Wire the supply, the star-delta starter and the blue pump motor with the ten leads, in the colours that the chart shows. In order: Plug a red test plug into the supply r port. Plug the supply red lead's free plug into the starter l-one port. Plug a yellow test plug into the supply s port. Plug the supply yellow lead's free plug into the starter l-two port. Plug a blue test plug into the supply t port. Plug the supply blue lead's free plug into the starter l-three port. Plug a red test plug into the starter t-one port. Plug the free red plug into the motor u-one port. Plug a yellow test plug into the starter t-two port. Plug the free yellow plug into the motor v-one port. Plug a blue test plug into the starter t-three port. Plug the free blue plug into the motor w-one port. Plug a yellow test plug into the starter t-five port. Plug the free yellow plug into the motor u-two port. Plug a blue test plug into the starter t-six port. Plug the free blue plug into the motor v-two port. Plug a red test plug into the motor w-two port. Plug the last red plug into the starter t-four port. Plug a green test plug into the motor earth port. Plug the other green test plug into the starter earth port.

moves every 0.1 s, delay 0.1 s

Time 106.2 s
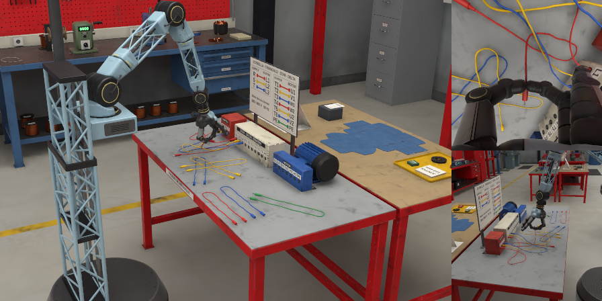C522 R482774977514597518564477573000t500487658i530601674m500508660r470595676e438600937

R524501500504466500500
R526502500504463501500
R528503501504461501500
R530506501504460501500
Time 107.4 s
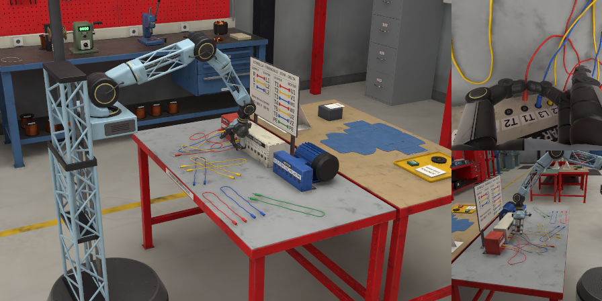C522 R516786984479594527454466582000t500487658i530601674m500508660r470595676e473635915

hold
hold
R501500500
R502500502
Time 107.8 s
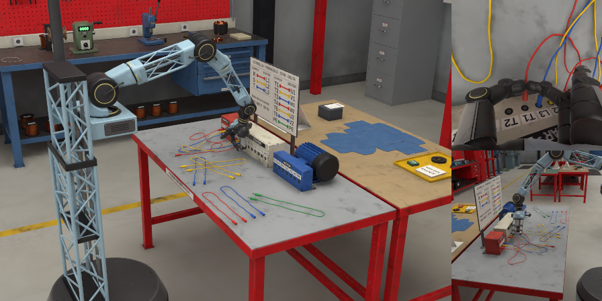C522 R516787984479594527454466582000t500487658i530601674m500508660r470595676e473635915

R503500503
R504501503
R504502503
R504503503
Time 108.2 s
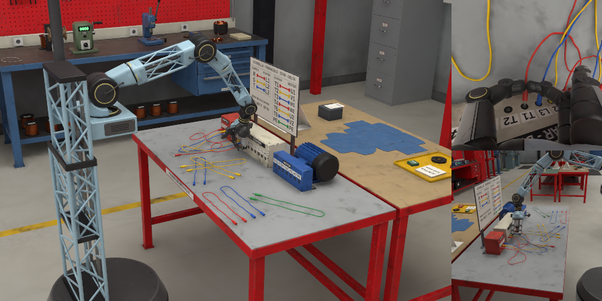C522 R518787985479594527454466582000t500487658i530601674m500508660r470595676e473636916

R504502503
R504501503
R504500503501500498500
R503498502503499495500
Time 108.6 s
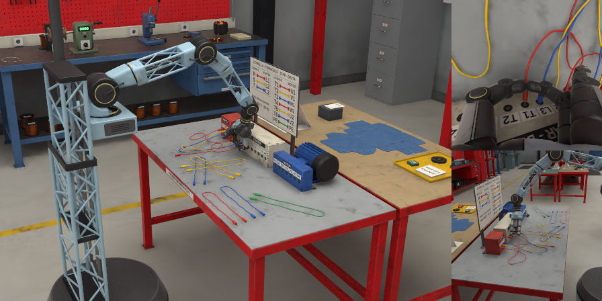C522 R519788986479594527454466582000t500487658i530601674m500508660r470595676e474638917

R502496501504498493500
R503494500505497492500
R503495501505497493500
R504496501
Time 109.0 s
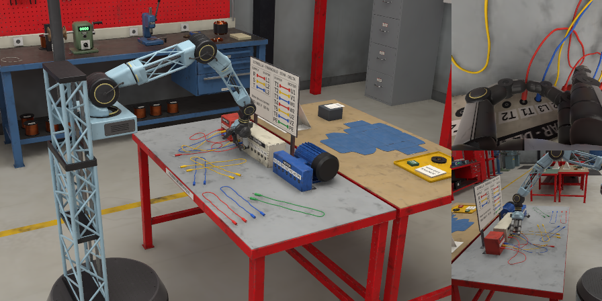C522 R520787987486594532449466579000t500487658i530601674m500508660r470595676e474635914

R504497502501500498500
hold
hold
hold
